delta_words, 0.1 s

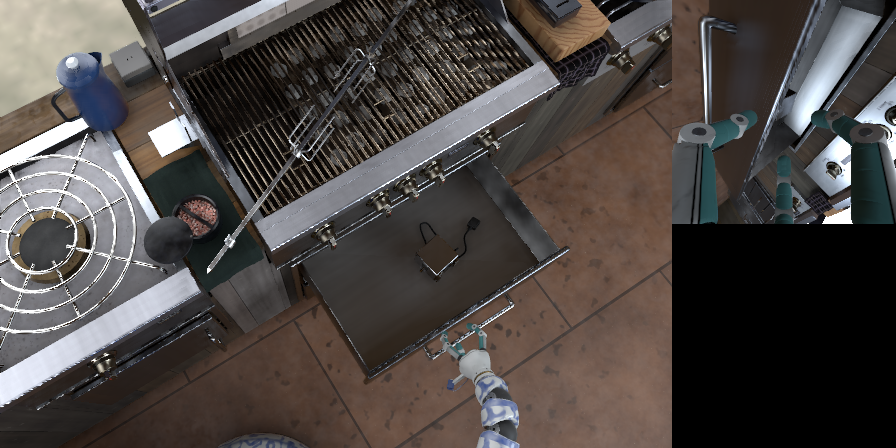R 367 1725 263, -25 58 78, -17 -82 55, 70, tips 0 -43 147, 37 22 146, -37 21 147. Camera 2313, 1 94 33, 100 -1 0

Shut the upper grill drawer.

R right 4 down 68 near 11 ccw 10 close 1t500500501i500500501m500500500
